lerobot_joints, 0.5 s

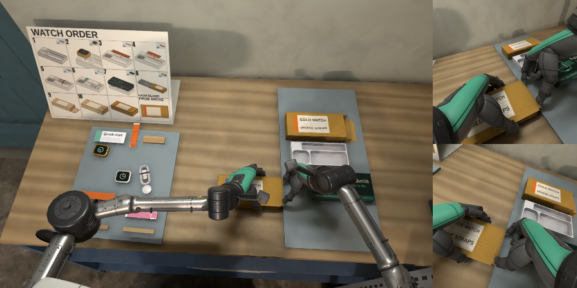R joints 81 79 -70 104 92 -67 36, 505 -318 37, -30 36 -88, 94 -6 -35, 33, tips 15 13 125, 15 80 125, 6 44 74, -10 40 66, -21 39 59. L joints 90 0 -89 86 39 -62 101, 506 -246 28, -3 -48 -88, -100 8 0, 85, tips 15 7 124, 21 -93 126, 4 -92 126, -12 -91 122, -28 -98 106. Torso joints 172. Base. Camera 186 -154 907, 47 4 -88, 6 -100 -2
{"right_j1.pos": 81.1, "right_j2.pos": 79.3, "right_j3.pos": -69.8, "right_j4.pos": 103.9, "right_j5.pos": 92.5, "right_j6.pos": -66.6, "right_j7.pos": 35.8, "right_grip.pos": 35, "right_thumb_x.pos": 15.1, "right_thumb_y.pos": 13.5, "right_thumb_z.pos": 124.7, "right_index_x.pos": 14.9, "right_index_y.pos": 80.3, "right_index_z.pos": 125.1, "right_middle_x.pos": 6.4, "right_middle_y.pos": 43.5, "right_middle_z.pos": 74.4, "right_ring_x.pos": -9.6, "right_ring_y.pos": 40.3, "right_ring_z.pos": 66.1, "right_little_x.pos": -20.9, "right_little_y.pos": 39.5, "right_little_z.pos": 59.1, "left_j1.pos": 89.8, "left_j2.pos": 0.3, "left_j3.pos": -89.1, "left_j4.pos": 86.4, "left_j5.pos": 39.5, "left_j6.pos": -62.0, "left_j7.pos": 101.0, "left_grip.pos": 88, "left_thumb_x.pos": 15.1, "left_thumb_y.pos": 6.9, "left_thumb_z.pos": 123.8, "left_index_x.pos": 20.7, "left_index_y.pos": -93.0, "left_index_z.pos": 125.8, "left_middle_x.pos": 4.3, "left_middle_y.pos": -92.4, "left_middle_z.pos": 125.7, "left_ring_x.pos": -12.4, "left_ring_y.pos": -91.3, "left_ring_z.pos": 122.0, "left_little_x.pos": -28.2, "left_little_y.pos": -98.3, "left_little_z.pos": 105.6, "t1.pos": 172.0, "forward.pos": 0.0, "left.pos": 0.0, "turn_left.pos": 0.0}

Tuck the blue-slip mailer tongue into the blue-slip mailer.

{"right_j1.pos": 80.6, "right_j2.pos": 78.7, "right_j3.pos": -69.1, "right_j4.pos": 103.8, "right_j5.pos": 94.2, "right_j6.pos": -65.5, "right_j7.pos": 27.9, "right_grip.pos": 35, "right_thumb_x.pos": 15.0, "right_thumb_y.pos": 13.7, "right_thumb_z.pos": 124.7, "right_index_x.pos": 15.0, "right_index_y.pos": 80.8, "right_index_z.pos": 125.2, "right_middle_x.pos": 6.4, "right_middle_y.pos": 43.5, "right_middle_z.pos": 74.5, "right_ring_x.pos": -9.6, "right_ring_y.pos": 40.3, "right_ring_z.pos": 66.2, "right_little_x.pos": -20.7, "right_little_y.pos": 39.5, "right_little_z.pos": 59.2, "left_j1.pos": 89.5, "left_j2.pos": 0.4, "left_j3.pos": -89.1, "left_j4.pos": 86.1, "left_j5.pos": 39.9, "left_j6.pos": -61.6, "left_j7.pos": 100.9, "left_grip.pos": 73, "left_thumb_x.pos": 15.0, "left_thumb_y.pos": -32.4, "left_thumb_z.pos": 124.7, "left_index_x.pos": 20.4, "left_index_y.pos": -70.0, "left_index_z.pos": 125.7, "left_middle_x.pos": 4.5, "left_middle_y.pos": -80.9, "left_middle_z.pos": 124.4, "left_ring_x.pos": -12.1, "left_ring_y.pos": -84.7, "left_ring_z.pos": 121.9, "left_little_x.pos": -29.2, "left_little_y.pos": -95.8, "left_little_z.pos": 106.9, "t1.pos": 171.9, "forward.pos": -0.1, "left.pos": 0.0, "turn_left.pos": 0.0}
